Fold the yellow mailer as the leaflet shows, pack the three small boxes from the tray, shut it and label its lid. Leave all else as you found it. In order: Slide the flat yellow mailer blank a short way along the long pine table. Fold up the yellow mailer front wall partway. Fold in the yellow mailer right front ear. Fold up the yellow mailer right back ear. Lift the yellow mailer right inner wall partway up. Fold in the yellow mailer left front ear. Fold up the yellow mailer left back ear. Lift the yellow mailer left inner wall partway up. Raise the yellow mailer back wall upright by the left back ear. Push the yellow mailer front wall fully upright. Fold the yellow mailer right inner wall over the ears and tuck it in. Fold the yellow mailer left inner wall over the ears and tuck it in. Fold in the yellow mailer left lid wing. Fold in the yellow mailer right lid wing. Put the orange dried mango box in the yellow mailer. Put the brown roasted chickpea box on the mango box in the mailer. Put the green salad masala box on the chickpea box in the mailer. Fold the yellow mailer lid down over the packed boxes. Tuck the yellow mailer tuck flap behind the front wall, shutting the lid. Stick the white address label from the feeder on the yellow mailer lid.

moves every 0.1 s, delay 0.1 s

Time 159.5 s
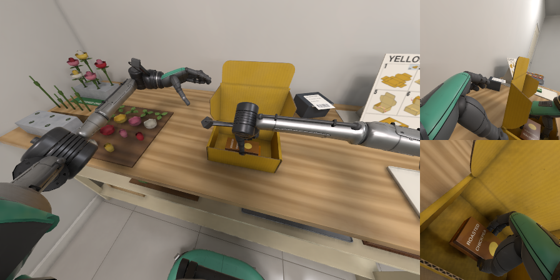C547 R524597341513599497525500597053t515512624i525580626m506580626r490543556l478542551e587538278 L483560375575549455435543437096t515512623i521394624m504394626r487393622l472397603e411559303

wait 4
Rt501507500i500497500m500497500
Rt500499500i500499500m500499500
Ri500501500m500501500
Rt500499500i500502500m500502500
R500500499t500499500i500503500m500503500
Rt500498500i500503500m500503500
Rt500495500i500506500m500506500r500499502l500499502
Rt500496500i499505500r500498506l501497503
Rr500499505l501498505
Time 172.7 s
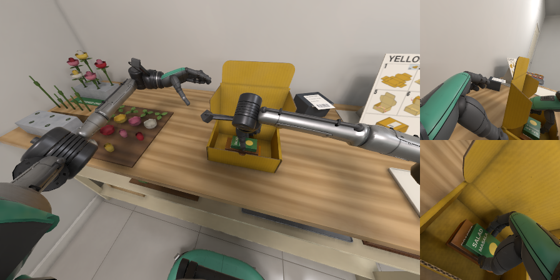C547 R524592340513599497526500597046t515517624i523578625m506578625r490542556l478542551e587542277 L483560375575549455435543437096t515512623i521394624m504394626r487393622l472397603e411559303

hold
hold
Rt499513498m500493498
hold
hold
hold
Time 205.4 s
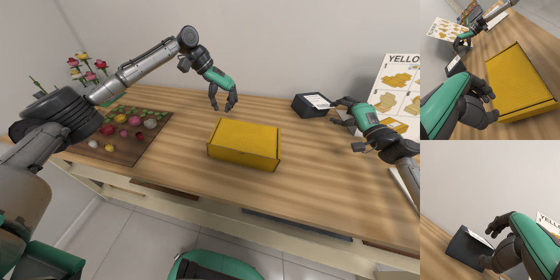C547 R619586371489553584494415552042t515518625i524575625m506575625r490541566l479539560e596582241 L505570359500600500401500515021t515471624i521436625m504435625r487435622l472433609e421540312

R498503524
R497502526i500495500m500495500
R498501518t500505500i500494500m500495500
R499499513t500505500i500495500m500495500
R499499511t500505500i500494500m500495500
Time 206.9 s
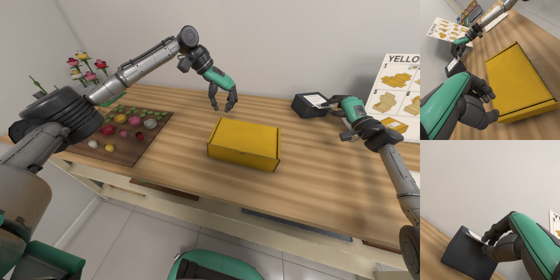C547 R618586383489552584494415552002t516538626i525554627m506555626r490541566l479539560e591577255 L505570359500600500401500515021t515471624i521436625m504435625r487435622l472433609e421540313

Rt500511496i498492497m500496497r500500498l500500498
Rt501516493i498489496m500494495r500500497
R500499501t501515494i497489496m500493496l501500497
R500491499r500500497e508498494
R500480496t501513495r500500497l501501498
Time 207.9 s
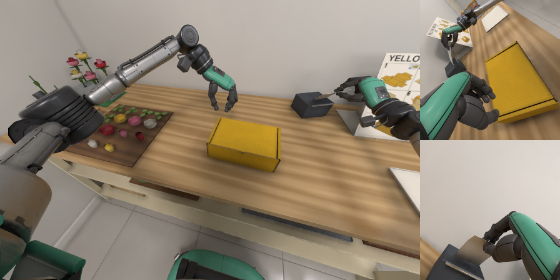C547 R617565377491553584494415552000t515542624i524552626m507554624r491540560l479540554e602572246 L504570359500600500401500515021t515471624i521436625m504435625r487435622l472433609e421539312

R467486481501504500500
R461496481501504500500r499501498l500501498e528455475
R456498478501506501500e522455481
R453501473499509501500e514467484
R447502472499509501500t502512495i498492497r500501499
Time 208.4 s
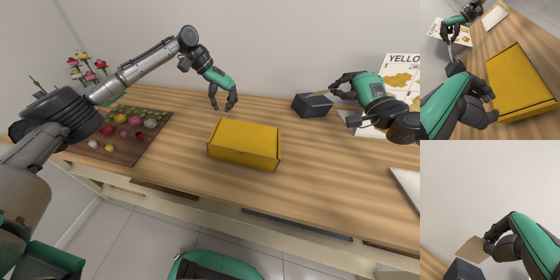C547 R599559367499552586499414552000t515542624i524552626m507554624r490541557l478541552e618553231 L504570359500600500401500515021t515471624i521436625m504435625r487435622l472433609e421540312

R446500472499508500500
R445500473499508500500
R446498473499508500500
R445497473500508500500
R445497473500508499500
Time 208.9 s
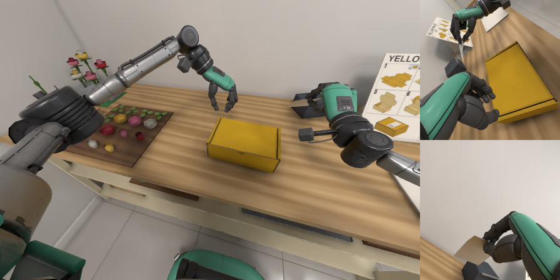C547 R572559352512553584508415552000t515542624i525551626m507554624r490542556l478541551e618550231 L505570359500600500401500515021t515471624i521436625m504435625r487435622l472433609e421540312

R445497473500508500500
R445498474500509500500
R444499477500508500500
R443501482500507500500
R444507494501505500500t503513496r500501500
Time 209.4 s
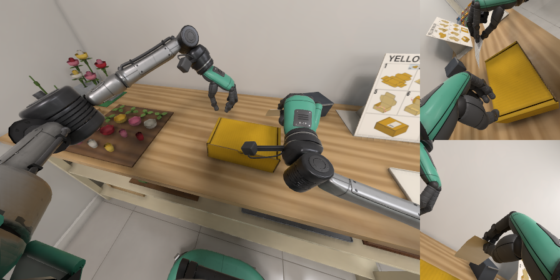C547 R545558339524553581515415551000t515542624i525551626m507554624r490542556l478541551e608562246 L504570359500600500401500515021t515471624i521436625m504435625r487435622l472433609e421540312

R448514505
R466511507
R487504503500500500500
hold
hold
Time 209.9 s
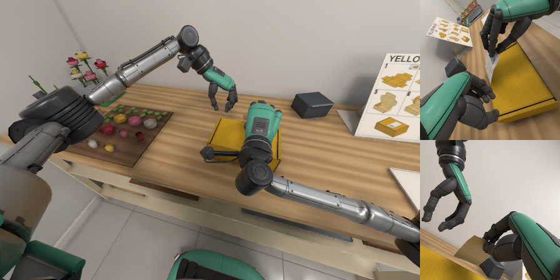C547 R528562339527553581517415550000t515542624i525552626m507554624r490543556l478541551e591572260 L505570359500600500401500515021t515471624i521436625m504435625r487435622l472433609e421540312

hold
hold
R498510496
R497520491
R497525489
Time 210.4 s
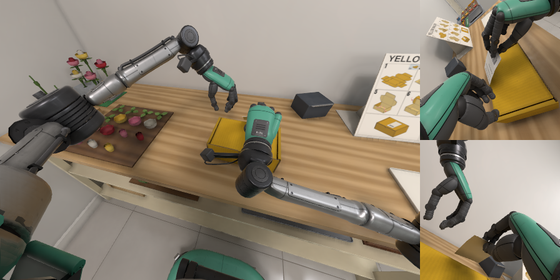C547 R528565338527553580517415550000t515542624i525552626m507554624r490543556l478541551e591573259 L505570359500600500401500515021t515471624i521436625m504435625r487435622l472433609e421540312

R497524489 L503500498
R497522491e499506495 L519503493
R497519492e499505496 L537506487
R498516493e499505496 L548509483
R498514493e498505496 L549511483501500501500
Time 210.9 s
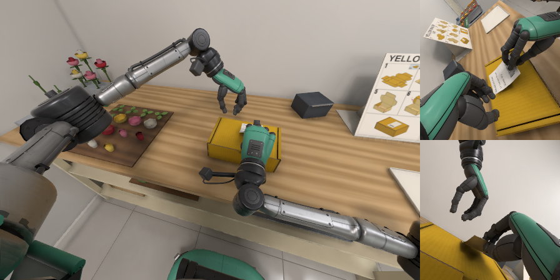C547 R526576333527553581517415550000t515542624i525552626m507554624r490543556l478541551e591577256 L514571356500600499401500515021t515471624i521436625m504435625r487435622l472433609e425540313

R499508496 L544520485
R499503499 L537526487
L522526492
L508519497e503506499
L500516500e498504499
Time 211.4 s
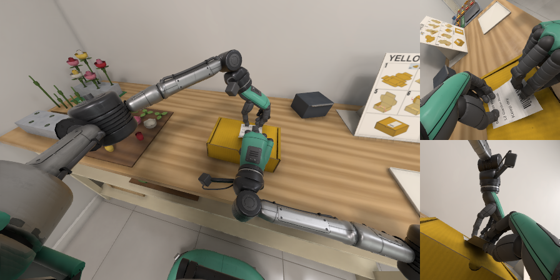C547 R526579332527553581517415550000t515542624i525552626m507554624r490543556l478541551e590578254 L532582350498600500401498515021t515471624i521436625m504435625r487435622l472433609e438544315

L499514500
L499511500
Li500498501
Lm500499501
hold
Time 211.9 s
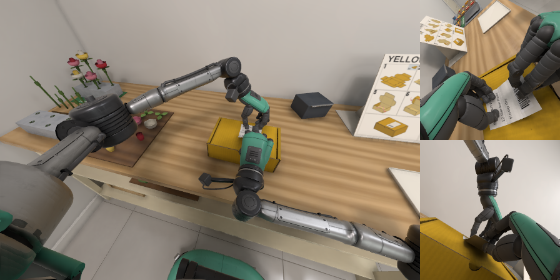C547 R526579333527553581517415550000t516542624i525552626m507553624r490543556l478541551e591578255 L532585350500600501401499515020t515471624i521437625m504436625r487435622l472433609e438545315

Rt503510496i498493497m499496498 Li500497501
R500499500t501503499i499498499m500499499 Lm501498501
Rt500499500i500501500m500501500 Li500496501
Rt500499500i500501500m500502500
Rt500498500i500502500m500502500 Li500495502m500497502
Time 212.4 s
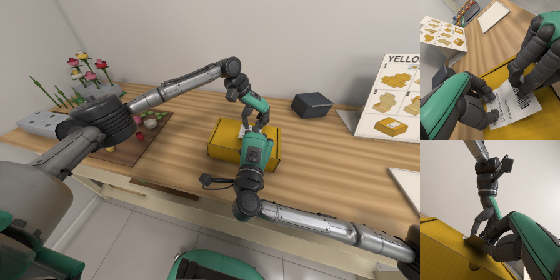C547 R526579332527553581517415550000t516540624i525553626m507554624r490543556l478541551e591578255 L532585350500600500401500515020t515471624i521437625m505436625r487435622l472433609e438545315

Rt500498500i500503500m500503500
Rt500494500i500507500m500506501r500499501l500499501 Lt501500501
Rt500488500i499511500m500510501r500499504l500499504 Li500494502
Rt499488499m500508501l500499503
Rt499490498m500504500r500499507l501498504 Lm499496501
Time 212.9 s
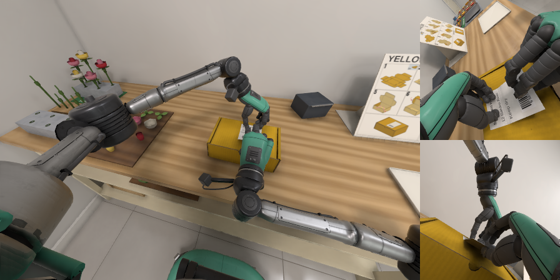C547 R526579332527553581517415550016t516531625i524562626m506562625r490542559l478540554e591578255 L532585350500600500401500515019t515471625i521437625m504436625r487435622l472433609e438545315

Rm500501500l501498503 Li500493501
Rt499497499r500499505l501499503
Rt499499500i500499500 Lt501501500
Rt499500500l500500502 Li500493501
R500499499t499502500
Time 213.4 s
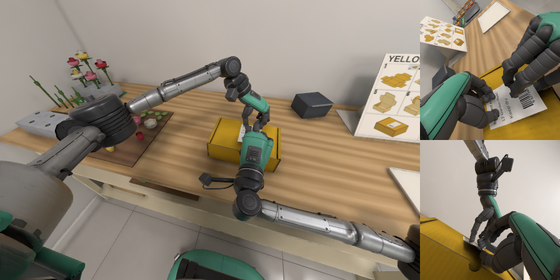C547 R526579333527552581517415549026t515524624i524565626m506564625r490540565l479539558e591578255 L532585350500600500401500516020t515470625i521436625m504435625r487435622l472433609e438545315

Rt499502500
R500499499t499503500 Li500493502
R498499495499500500500t499503501 Lt501502500m500498502
R496498489497500501500 Li500492502
R494499482494500502500t500502500
